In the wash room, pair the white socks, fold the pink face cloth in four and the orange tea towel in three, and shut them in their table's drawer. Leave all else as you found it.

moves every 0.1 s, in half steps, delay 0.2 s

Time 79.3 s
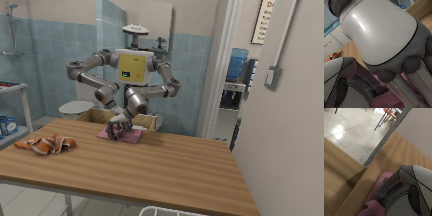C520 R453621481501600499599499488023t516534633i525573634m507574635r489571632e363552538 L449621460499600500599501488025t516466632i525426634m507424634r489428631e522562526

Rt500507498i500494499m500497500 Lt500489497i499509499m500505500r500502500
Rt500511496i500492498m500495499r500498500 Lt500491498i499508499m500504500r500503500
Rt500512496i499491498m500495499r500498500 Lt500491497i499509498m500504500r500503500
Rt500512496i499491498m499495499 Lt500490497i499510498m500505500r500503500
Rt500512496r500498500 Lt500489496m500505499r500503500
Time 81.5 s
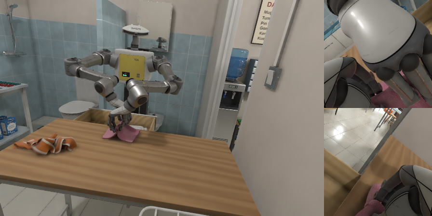C520 R453606481500600499599500488007t517541632i524564634m506564634r489562632e360542537 L450606460500600500599500488007t517458632i524435635m507434635r489438632e525554525

Rt501518493i499488496m500494498r500497499 Lt501485494
Rt501518494 Lt501485494
R500498504t501518493 Lt501485494
Rt501518493m500493498 Lt501485494
R500474504t502519493r500497499 L501474503t501485494
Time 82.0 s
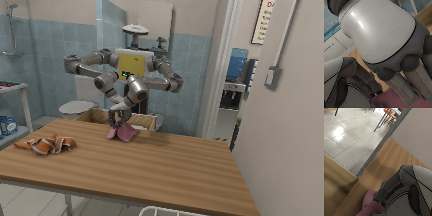C520 R453605481500600500599500488007t517541633i525563635m506564635r489562632e360542537 L450605460500600500599500488007t517458632i524435635m507434635r489438632e525554525

R501434507t502519493 L502432505t501485494
R511410523t502519493i498488496 L512408521t501485494
R530416548t502519492m500493497r500497499e501450498 L527414544t501485494e551462509
R547444567t502519492i498487495e506462496 L546440565t501485494
R559474580t502520492e512476497 L560470578t501485494
